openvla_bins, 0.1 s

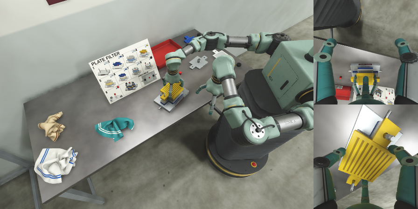R 99 -102 1056, 5 57 82, 75 52 -41, 114, tips 0 -60 147, 60 32 147, -60 32 147. L 286 -26 857, 5 57 82, -20 81 -55, 142, tips 0 82 147, 71 -41 147, -71 -41 147. Base. Camera 913, -5 -57 -82

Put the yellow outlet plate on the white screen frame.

128 129 130 128 128 128 178 128 128 128 128 128 128 128 128 128 128 128 128 128 128 128 255 128 128 128 128 128 128 128 128 128 128 128 128
